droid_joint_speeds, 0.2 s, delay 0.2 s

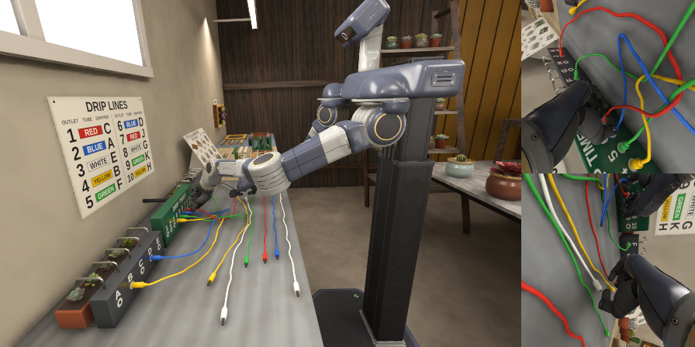R joints 52 40 -103 107 -14 -89 28, 472 -210 28, 16 -64 -75, 97 24 0, 9, tips 18 30 106, 17 65 108, 7 43 74, -10 40 66, -21 39 59. L joints 4 69 -86 52 58 -40 -55, 669 -41 34, 67 23 -71, 0 95 31, 6, tips 17 -32 107, 18 -62 108, 6 -43 74, -10 -40 66, -22 -39 59. Torso joints 561. Base. Camera 366 846 458, 3 -95 -30, -100 -2 -4

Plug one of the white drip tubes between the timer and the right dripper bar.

[0.00, 0.00, 0.00, 0.00, 0.00, 0.00, 0.00, 0.91, 0.000, 0.000, 0.000, 0.000, 0.000, 0.000, 0.000, 0.000, 0.000, 0.000, 0.000, 0.000, 0.000, 0.000, 0.000, -0.01, 0.01, 0.01, -0.01, 0.01, -0.01, -0.01, 0.99, 0.000, 0.000, 0.000, 0.005, 0.015, 0.001, 0.000, 0.000, 0.000, 0.000, 0.000, 0.000, 0.000, 0.000, 0.000, 0.000, 0.000, 0.000, 0.00]
